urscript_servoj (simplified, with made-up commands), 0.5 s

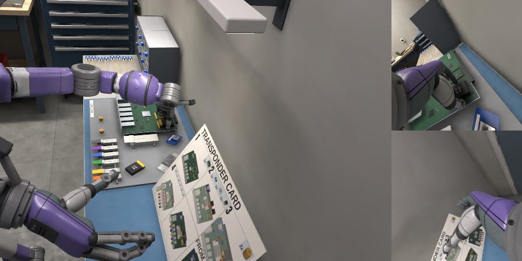R joints 38 74 41 139 -115 95 -42, 421 -356 413, 86 43 -27, 35 -89 -30, 96, tips 15 -12 123, 21 106 124, 4 106 125, -13 107 122. L joints 102 27 -79 49 43 -99 110, 640 334 43, 1 0 -100, 0 -100 0, 29, tips 15 -17 124, 15 -78 125, 6 -44 71, -10 -41 63. Torso joints 440. Base. Camera 397 -669 815, 28 74 -61, 96 -26 11
right: servoj([0.6605, 1.2973, 0.7142, 2.4281, -2.0063, 1.6603, -0.7414])
right: rq_move(0)
right: set_thumb([0.015, -0.012, 0.123])
right: set_index([0.021, 0.106, 0.124])
right: set_middle([0.004, 0.106, 0.125])
right: set_ring([-0.013, 0.107, 0.122])
left: servoj([1.7749, 0.4708, -1.3798, 0.8590, 0.7533, -1.7307, 1.9186])
left: rq_move(178)
left: set_thumb([0.015, -0.017, 0.124])
left: set_index([0.015, -0.078, 0.125])
left: set_middle([0.006, -0.044, 0.071])
left: set_ring([-0.010, -0.041, 0.063])
set_torso([0.440])
set_base([0.000, 0.000, 0.0000])

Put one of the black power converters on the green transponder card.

left: servoj([1.7975, 0.4811, -1.3693, 0.8825, 0.7546, -1.7637, 1.9085])
left: rq_move(182)
left: set_thumb([0.015, -0.018, 0.124])
left: set_index([0.015, -0.077, 0.125])
left: set_middle([0.006, -0.044, 0.074])
left: set_ring([-0.010, -0.040, 0.066])
